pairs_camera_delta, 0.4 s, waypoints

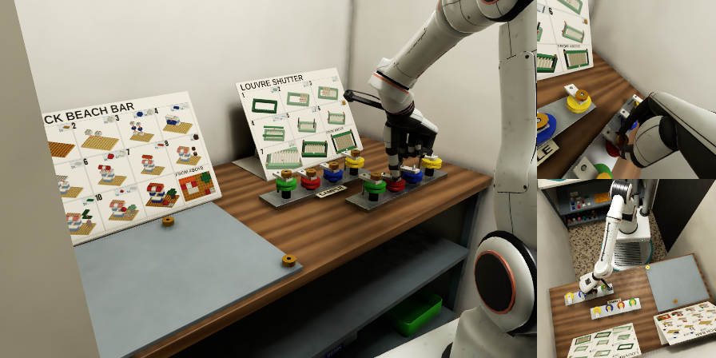R 339 -26 1102, 0 91 42, 66 -32 68, 6, tips 12 47 177, 31 85 179, 9 63 99, -14 59 89, -31 58 80. Base. Camera 1330, -1 -91 -41

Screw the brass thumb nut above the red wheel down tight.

position x=+0 y=+0 z=+0 grip=-6 thumb thumb_x=+12 thumb_y=+10 thumb_z=-3 index index_x=-7 index_y=-9 index_z=-3 middle middle_x=+0 middle_y=+0 middle_z=+0 ring ring_x=+0 ring_y=+0 ring_z=+0 little little_x=+0 little_y=+0 little_z=+0 | base forward=+0 left=+0 turn_left=+0.0
